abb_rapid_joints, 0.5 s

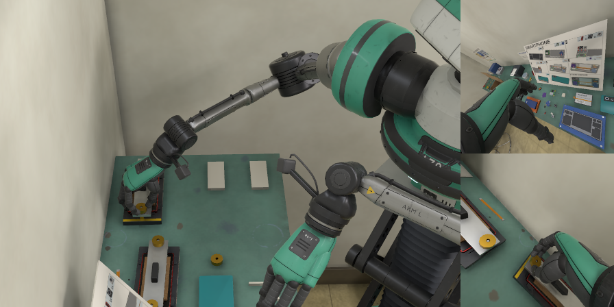R joints -27 49 27 104 37 -55 30, 382 -550 55, 1 0 -100, 86 -51 1, 17, tips 10 31 123, 24 60 125, 7 67 126, -10 40 61, -21 40 55. L joints 103 21 -90 101 64 -86 82, 491 -36 313, 0 0 -100, -100 0 0, 96, tips 15 12 123, 21 -106 124, 4 -106 125, -13 -107 122, -28 -104 102. Torso joints 319. Base. Camera 1017 325 1183, -55 -51 -67, -68 73 1
T_ROB_R: MoveAbsJ [-27.3,49.5,26.7,103.6,36.7,-54.9,30.5], vmax, fine, tool0;
T_ROB_R: g_MoveTo 17.4;
T_ROB_R: Set_thumb [9.7,31.3,123.4];
T_ROB_R: Set_index [24.4,60.3,125.0];
T_ROB_R: Set_middle [7.3,67.1,126.2];
T_ROB_R: Set_ring [-9.7,40.1,61.0];
T_ROB_R: Set_little [-20.6,39.8,54.7];
T_ROB_L: MoveAbsJ [103.4,20.8,-89.6,101.4,63.6,-86.2,81.5], vmax, fine, tool0;
T_ROB_L: g_MoveTo 96.0;
T_ROB_L: Set_thumb [15.0,12.0,123.1];
T_ROB_L: Set_index [21.1,-105.6,124.2];
T_ROB_L: Set_middle [4.0,-106.2,125.3];
T_ROB_L: Set_ring [-12.6,-106.9,121.5];
T_ROB_L: Set_little [-28.1,-104.4,102.2];
Set_torso [319.3];
Set_base [0.0,0.0,0.0];

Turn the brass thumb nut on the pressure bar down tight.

T_ROB_R: MoveAbsJ [-17.4,43.9,20.8,105.3,17.0,-71.9,55.9], vmax, fine, tool0;
T_ROB_R: g_MoveTo 0.2;
T_ROB_R: Set_thumb [22.3,56.9,114.0];
T_ROB_R: Set_index [22.4,52.3,121.0];
T_ROB_R: Set_middle [5.3,49.1,118.2];
T_ROB_R: Set_ring [-9.7,40.1,58.0];
T_ROB_R: Set_little [-20.9,40.7,51.6];
T_ROB_L: MoveAbsJ [103.4,20.7,-89.6,101.6,63.6,-86.3,81.7], vmax, fine, tool0;
